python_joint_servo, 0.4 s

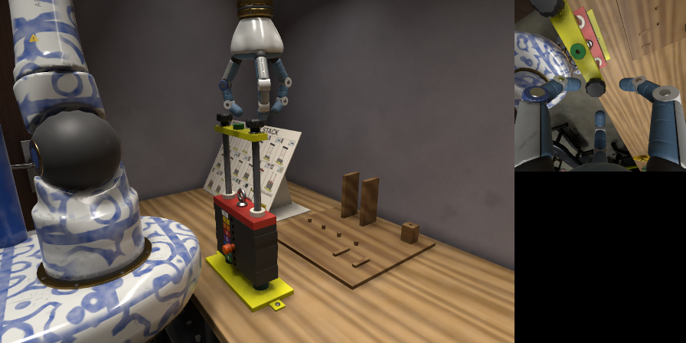R joints 76 -25 53 118 21 78 25, 349 -21 371, 1 0 -100, 59 -81 1, 64, tips 0 -40 142, 34 20 143, -35 20 143. Torso joints 577. Base. Camera 31 -518 431, 51 81 -28, 84 -54 -3
arm.servo_j([1.323, -0.438, 0.931, 2.052, 0.358, 1.366, 0.431])
arm.gripper.move(0.064)
arm.move_thumb(0.000, -0.040, 0.142)
arm.move_index(0.034, 0.020, 0.143)
arm.move_middle(-0.035, 0.020, 0.143)
torso.move(0.577)
base.move(0.000, 0.000, 0.000)

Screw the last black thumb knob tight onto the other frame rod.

arm.servo_j([1.471, -0.255, 1.058, 1.796, 0.224, 1.466, 0.496])
arm.gripper.move(0.069)
arm.move_thumb(0.000, -0.042, 0.145)
arm.move_index(0.037, 0.021, 0.146)
arm.move_middle(-0.038, 0.021, 0.146)
